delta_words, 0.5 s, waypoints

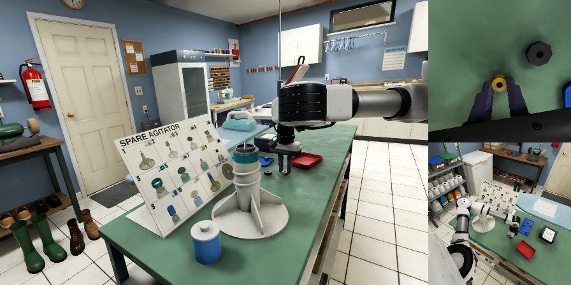R 257 381 798, -1 100 1, -78 -1 62, 21. Base. Camera 403, -3 29 96, 100 9 0

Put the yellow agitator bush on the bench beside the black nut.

R up 2 tipaway 0 open 15 B500500500
